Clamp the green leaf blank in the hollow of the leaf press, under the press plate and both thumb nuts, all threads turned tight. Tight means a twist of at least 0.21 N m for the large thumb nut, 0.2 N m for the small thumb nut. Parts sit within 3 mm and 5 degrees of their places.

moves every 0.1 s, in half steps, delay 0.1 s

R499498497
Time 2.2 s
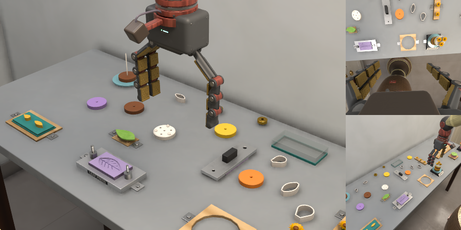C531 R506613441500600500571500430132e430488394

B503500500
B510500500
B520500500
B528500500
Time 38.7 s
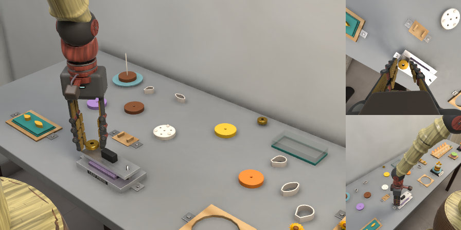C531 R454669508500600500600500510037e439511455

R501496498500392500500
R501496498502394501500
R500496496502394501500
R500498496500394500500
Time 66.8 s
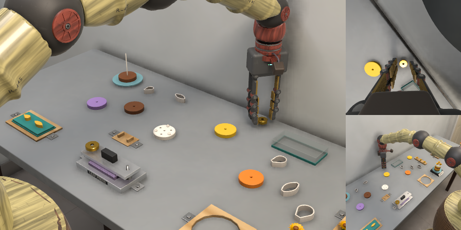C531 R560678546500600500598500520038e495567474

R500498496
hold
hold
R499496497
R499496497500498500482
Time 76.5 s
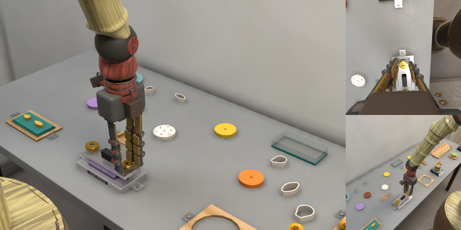C531 R476670488500600500446500416032e451509444

R500496496500392500500
R499496497499392502500
R501498498499392502500
R501498498502392501500
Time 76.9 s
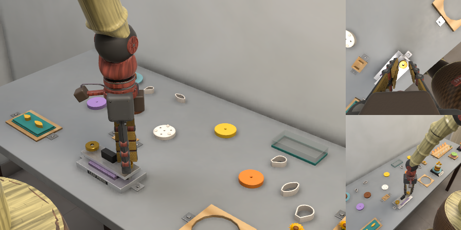C531 R476669488500600499524500403032e451509444

R500498496502392501500
R500496496500390500500
R501496498500390500500
R500496500500392500500
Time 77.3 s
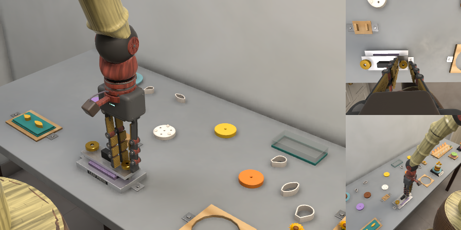C531 R476669487500600500588500452032e451509444

R499498497500392500500
R499498497500392500500
R499496497502392501500
R501496498502390501500
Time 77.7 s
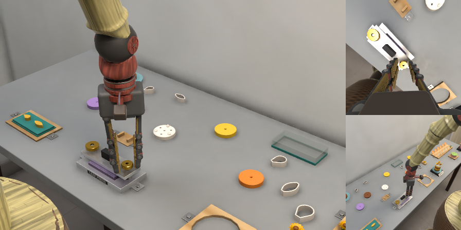C531 R476670488500600500595500531032e451509444

R502496496500390500500
R501498498500392500500
R499498497500392500500
R499496497500392500500
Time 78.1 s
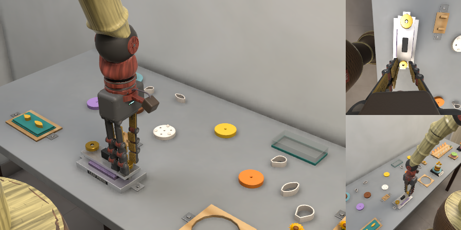C531 R477670488500600500542500591032e451509444

R499496497500392500500
R501496498502392501500
R501498498502390501500
R501498498500398500488
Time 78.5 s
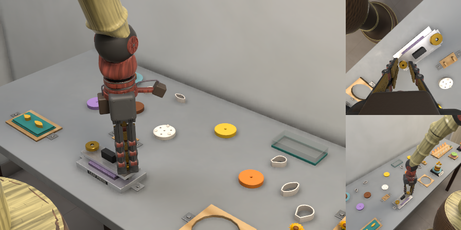C531 R476669488500600500463500593032e451509444

R499496497500434500500
R499496497500472500500
R500496496500494500500
R502498496500512500500
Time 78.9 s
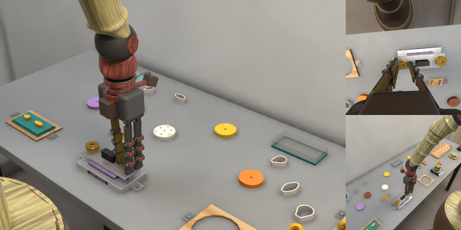C531 R476669487500600500428500570031e451508444

R501498498500552500500
R501498498500588500500
R501498498500604500500
R501498498500608500500
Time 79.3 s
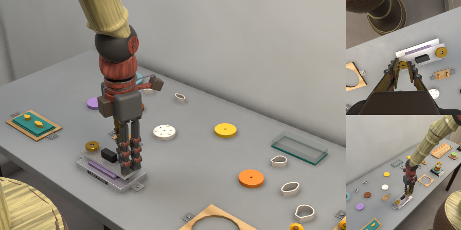C531 R476669487500600500466500594025e451509444

R499498497501608498500
R499498497501608498500
R499498497500608500500
R499498497500608500500
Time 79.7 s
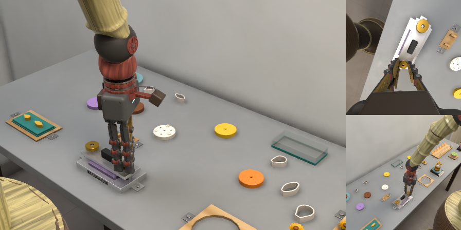C531 R476670487501600500546500589025e451509444

R499498497500610500500
R499498497500610500500
R499498497500608500500
R499498497500608500500
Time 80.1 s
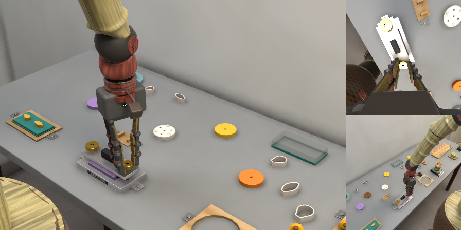C531 R477670487500600500596500527025e451509444

R499498497500608500500
R499498497500608500500
R499498497500608500500
R499498497501608498500
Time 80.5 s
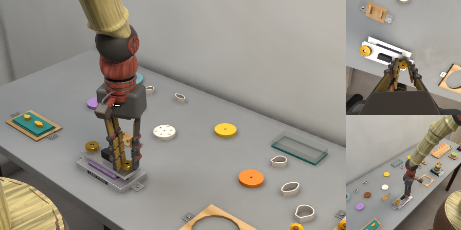C531 R477670487500600499586500449025e451509444

R499498497501608498500
R499498497500608500500
R499498497500608500500
R499498497500608500500
